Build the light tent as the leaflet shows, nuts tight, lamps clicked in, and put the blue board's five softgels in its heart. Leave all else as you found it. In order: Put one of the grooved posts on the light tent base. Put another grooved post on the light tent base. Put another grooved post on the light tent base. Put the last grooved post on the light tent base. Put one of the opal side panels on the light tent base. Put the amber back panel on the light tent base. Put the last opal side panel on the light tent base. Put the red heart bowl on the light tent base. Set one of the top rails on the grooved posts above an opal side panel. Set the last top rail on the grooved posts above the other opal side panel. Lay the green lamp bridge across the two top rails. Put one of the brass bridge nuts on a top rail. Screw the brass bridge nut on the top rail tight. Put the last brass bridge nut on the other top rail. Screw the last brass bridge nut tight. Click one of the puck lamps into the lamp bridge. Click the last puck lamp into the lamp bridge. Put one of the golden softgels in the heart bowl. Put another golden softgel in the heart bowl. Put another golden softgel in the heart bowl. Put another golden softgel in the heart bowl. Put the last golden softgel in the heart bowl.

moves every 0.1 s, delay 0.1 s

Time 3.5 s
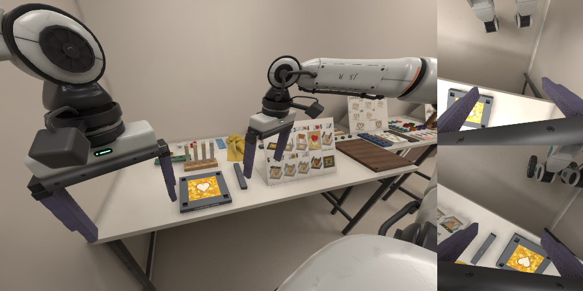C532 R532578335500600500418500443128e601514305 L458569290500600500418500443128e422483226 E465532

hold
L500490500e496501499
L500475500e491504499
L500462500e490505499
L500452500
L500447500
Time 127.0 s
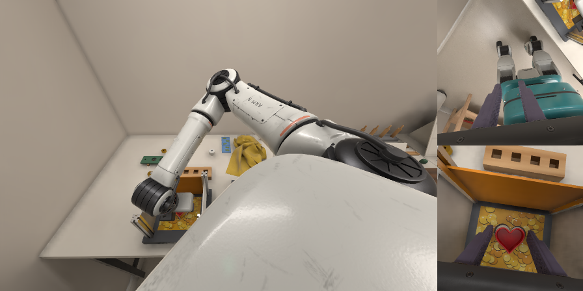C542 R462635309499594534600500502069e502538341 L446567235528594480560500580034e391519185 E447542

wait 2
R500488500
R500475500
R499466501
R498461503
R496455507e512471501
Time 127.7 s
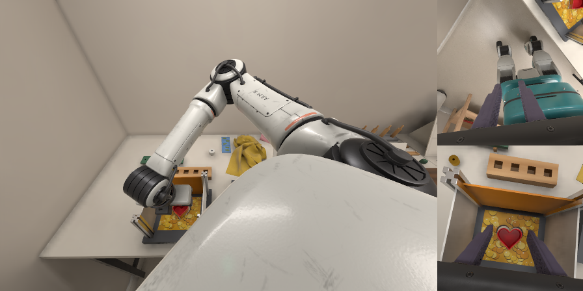C542 R462621309499594534600500502069e506531342 L446567235528594480560500580034e391519185 E447542

R493451511
R490452517
R487454522500501499500
R484457526
R482459528
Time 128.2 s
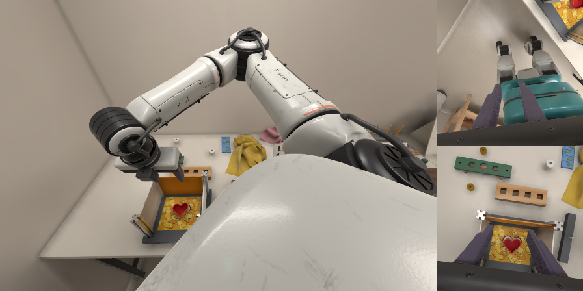C542 R456595319500594534600500501069e514518342 L446567235528594480560500580034e391519185 E447542

R482460529
R482459530
R481459530e501485495
R481460529e498484493
R482460529
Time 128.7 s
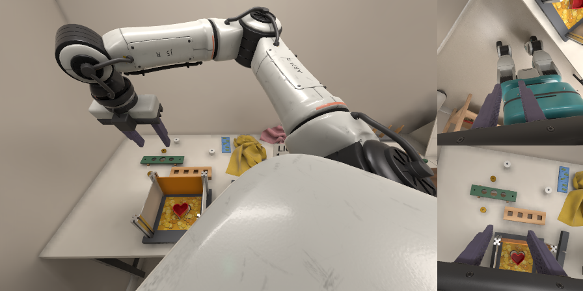C542 R446572335500594533600499501069e516510340 L446567235527594480560500580034e391519185 E447542

R482459529
R482459529
R482460529
R481460530
R481463530
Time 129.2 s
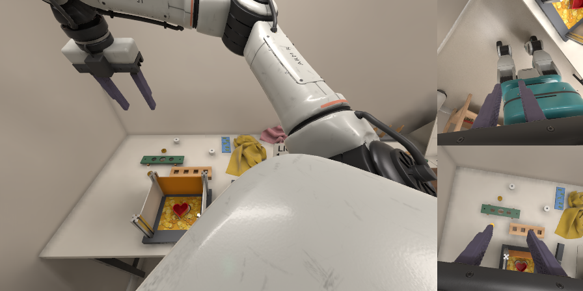C542 R435549352500594533600499501069e508504334 L446567235527594480560500580034e391519185 E447542

R484475526
R487487521
R493496513
hold
hold
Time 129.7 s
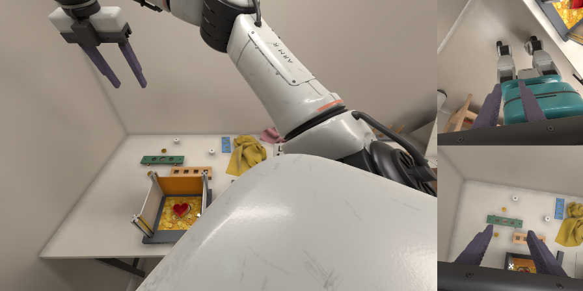C542 R430542360500594533600499501069e501502329 L446567235527594480560500580034e391519185 E447542

hold
hold
B500500497
B500500491
B500500484
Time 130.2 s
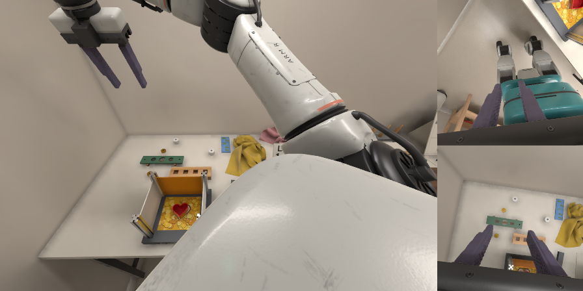C542 R430542361500594534600500501069e501502329 L446567235528594480560500580034e391519185 E447542

B500500478
B500500471
R501500500 B500500465
R501500501 B500500459
B500500454
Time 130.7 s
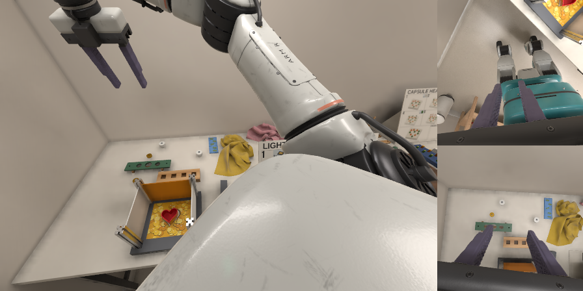C542 R430542361500594534600500501069e501502329 L446567235528594480560500580034e391519185 E447542

L500500501 B500500449
R501500500 B500500444
B500500439
B500500434
B500500430
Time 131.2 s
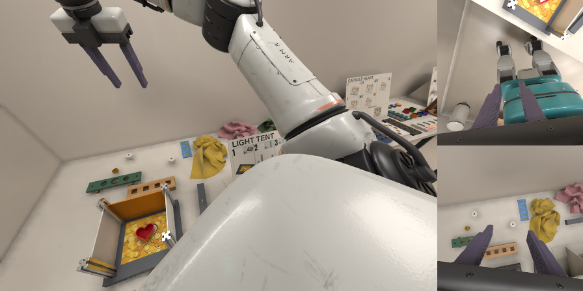C542 R430542361500594534600500501069e502502330 L446567235528594480560500580034e391519185 E447542

B500500427
B500500425
R501500500 L501500500 B500500422
B500500420
B500500419
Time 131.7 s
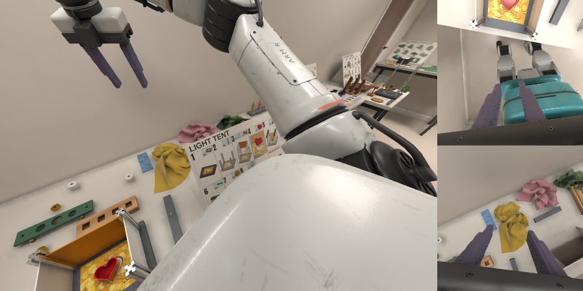C542 R431542361500594534600500501069e502502330 L446567235528594480560500580034e391519185 E447542

B500500418
B500500417
B500500417
B500500418
L500500500 B500500419
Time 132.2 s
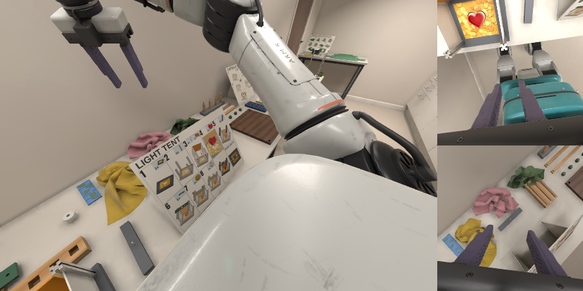C542 R431542361500594534600500501069e502502330 L446567235528594480560500580034e391519185 E447542

B500500420
B500500423
B500500426
B500500429
B500500432
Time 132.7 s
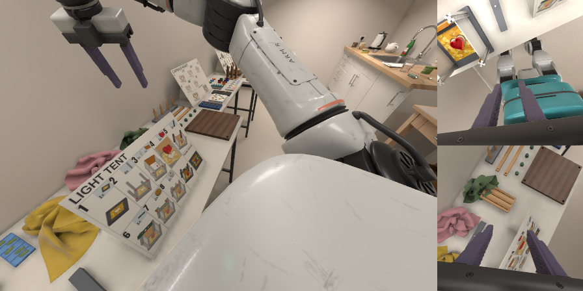C542 R431542361500594534600500501069e502502330 L446567235528594480560500580034e391519185 E447542

B500500436
B500500440
R499500500 B500500445
B500500450
B500500456
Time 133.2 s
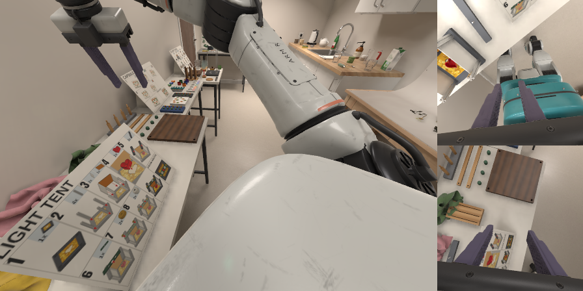C542 R430542361500594534600500501069e501502329 L446567235528594480560500580034e391519185 E447542

B500500462
R500500499 B500500467
L500500499 B500500473
B500500480
R499499500 B500500487
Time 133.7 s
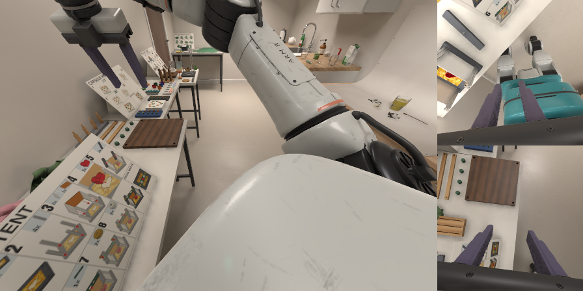C542 R430542361500594534600500501069e501502329 L446567235527594480560500580034e391519185 E447542

R498499499 B500500493
R499500499
hold
hold
R500500500 E502500
E515500
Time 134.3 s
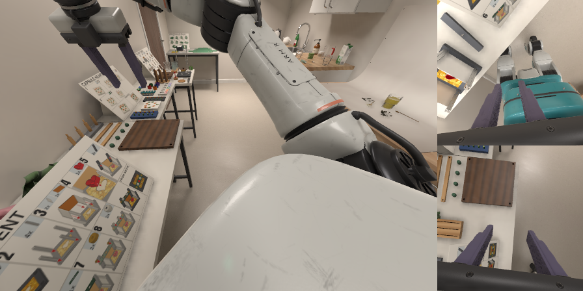C542 R430542361500594534600500501069e501502329 L446567235527594480560500580034e391519185 E447542

E541499
E573499
E604499
E628498
E644498
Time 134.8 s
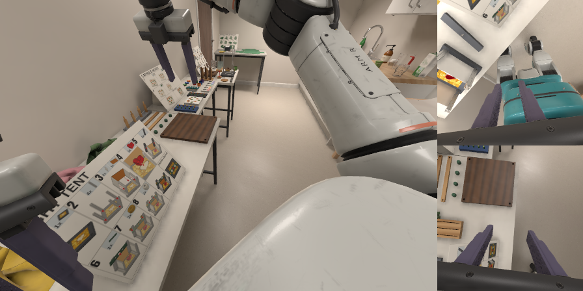C542 R489542376514594531592500461069e542502319 L454567255517594470587500550034e383519231 E471542

E650498
E646498
E631498
E606499
E573499
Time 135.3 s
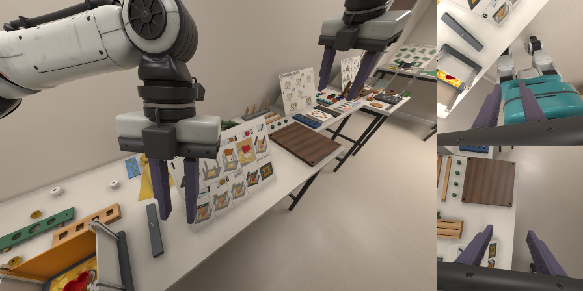C541 R595542340531594513540500408069e593503262 L485567276492594467597500476034e418519308 E514541

E540500
hold
hold
hold
hold
hold
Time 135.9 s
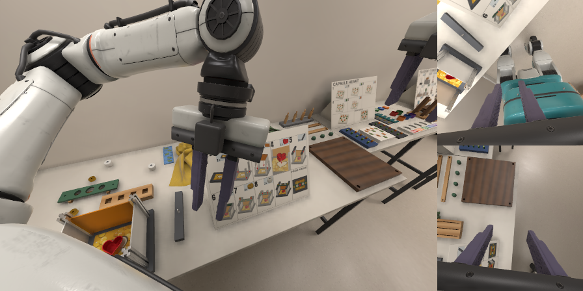C541 R610542325533594509527500404069e598503249 L492567277488594468593500463034e430519318 E522541

hold
L502493512499492500514
L505488526498483501500
L508491538497476501500
L510496545497472500500e484503498
L511499548497470500500e486503498
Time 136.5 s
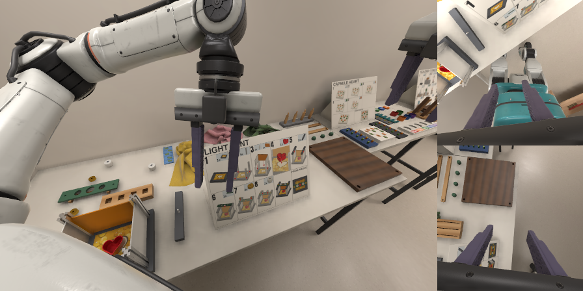C541 R609543325533594509527500404069e598503249 L496564293499592461600500496048e424520317 E522541

L511499549497469500500e489503498
L511500548497469500500e490503498
L511500548498470499500e493503499
L511500548498471498500e494502499
L511500549498471498500
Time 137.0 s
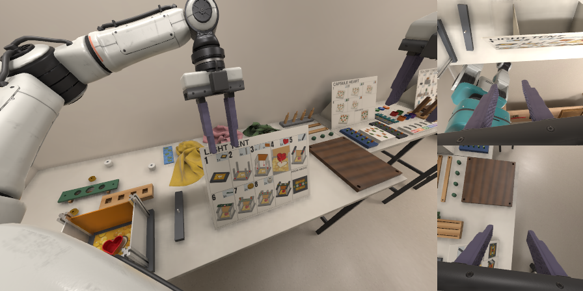C541 R610542325533594509527500404069e598503249 L502563320523589462586500552048e420522317 E522541

L511500549498471498500
L511500548499471498500
L511500548499471498500
L510499547499472497500e501498500
L510499547500472497500e502497500
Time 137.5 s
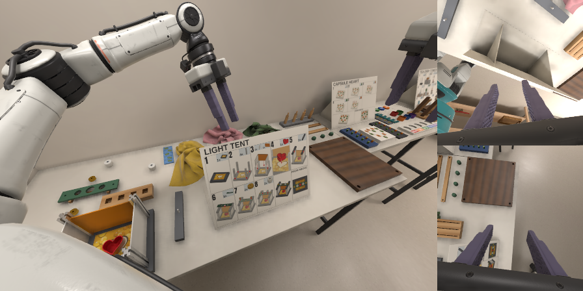C541 R609543325533594509527500404069e598503249 L507563346544587476546501589048e420523317 E522541

L509499548500472497500e503499500
L509500548500473497500e506499501
L509500547501473497500e507498501
L509503546501473497500e507500501
L508507545501474497500e509501502
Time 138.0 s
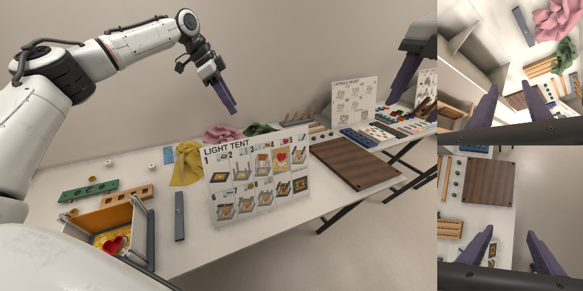C541 R610542325533594509527500404069e598503249 L512563373554584502495501600048e424522318 E522541

L506518538501479497500
L504527529501484498500
L503533518501490499500
L502535509501494499500
L501537503
